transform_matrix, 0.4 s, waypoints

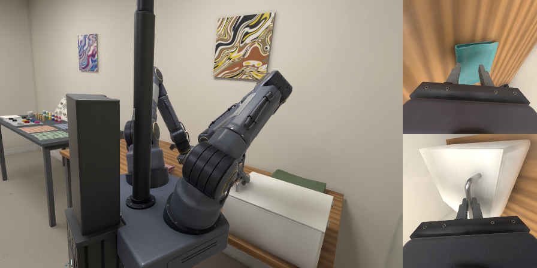R 375 -73 185, 44 -59 -68, -20 68 -71, 10. L 424 326 81, 47 -4 -88, 86 23 45, 42. Base. Camera -289 -577 550, 62 75 -23, 78 -62 8
right matrix: -0.878 -0.198 0.435 0.375 -0.444 0.677 -0.587 -0.073 -0.178 -0.709 -0.682 0.185; gripper: 0.010
left matrix: -0.185 0.861 0.473 0.424 0.972 0.232 -0.041 0.326 -0.145 0.453 -0.880 0.081; gripper: 0.042
base: 0.000 0.000 0.000

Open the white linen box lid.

right matrix: -0.877 -0.200 0.436 0.375 -0.445 0.679 -0.584 -0.073 -0.180 -0.706 -0.685 0.187; gripper: 0.006
left matrix: -0.177 0.863 0.474 0.424 0.974 0.224 -0.044 0.326 -0.144 0.453 -0.880 0.081
